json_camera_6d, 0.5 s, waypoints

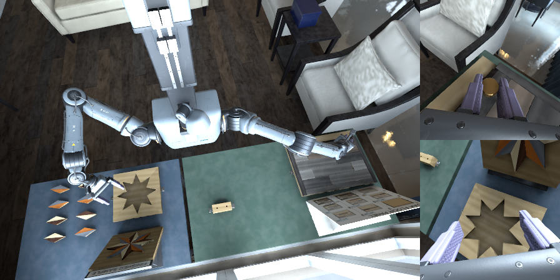R -486 276 1115, 54 57 62, -69 72 -7, 94. L 845 -7 1347, 65 -25 72, 64 69 -34, 26. Base. Camera 1331, -4 -41 -91
{"right": {"position": [-0.486, 0.276, 1.115], "rotation": [0.491, 0.387, -0.781, -0.687, 0.723, -0.073], "gripper": 0.094}, "left": {"position": [0.845, -0.007, 1.347], "rotation": [0.412, -0.678, -0.608, 0.641, 0.691, -0.336], "gripper": 0.026}, "base": [0.000, 0.000, 0.000]}

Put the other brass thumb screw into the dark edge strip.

{"right": {"position": [-0.486, 0.276, 1.115], "rotation": [0.491, 0.387, -0.781, -0.687, 0.723, -0.073], "gripper": 0.094}, "left": {"position": [0.845, -0.001, 1.362], "rotation": [0.413, -0.678, -0.609, 0.639, 0.692, -0.337], "gripper": 0.000}, "base": [0.000, 0.000, 0.000]}
